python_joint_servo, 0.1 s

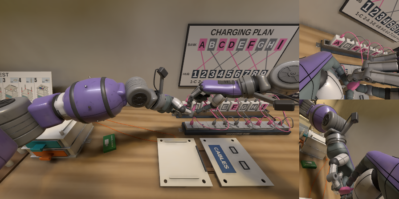R joints 136 73 -99 112 130 -39 -38, 505 -161 210, 18 38 -91, 44 80 41, 11, tips 15 28 124, 15 65 126, 6 43 74, -10 40 66. L joints 115 26 -82 104 80 -41 107, 495 -158 187, -35 -87 -35, -86 15 48, 4, tips 18 -33 106, 18 -59 107, 7 -45 63, -11 -43 56. Torso joints 340. Base. Head 0 33. Camera 200 0 440, 84 0 -54, 0 -100 0
right.servo_j([2.379, 1.279, -1.721, 1.962, 2.265, -0.674, -0.672])
right.gripper.move(0.011)
right.move_thumb(0.015, 0.028, 0.124)
right.move_index(0.015, 0.065, 0.126)
right.move_middle(0.006, 0.043, 0.074)
right.move_ring(-0.010, 0.040, 0.066)
left.servo_j([2.007, 0.462, -1.439, 1.808, 1.398, -0.709, 1.876])
left.gripper.move(0.004)
left.move_thumb(0.018, -0.033, 0.106)
left.move_index(0.018, -0.059, 0.107)
left.move_middle(0.007, -0.045, 0.063)
left.move_ring(-0.011, -0.043, 0.056)
torso.move(0.340)
base.move(0.000, 0.000, 0.000)
head.move(-0.001, 0.571)

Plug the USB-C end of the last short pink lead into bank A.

right.servo_j([2.389, 1.270, -1.724, 1.957, 2.255, -0.691, -0.656])
right.move_thumb(0.015, 0.029, 0.124)
left.gripper.move(0.000)
left.move_thumb(0.019, -0.040, 0.103)
left.move_index(0.019, -0.052, 0.103)
left.move_ring(-0.010, -0.043, 0.056)
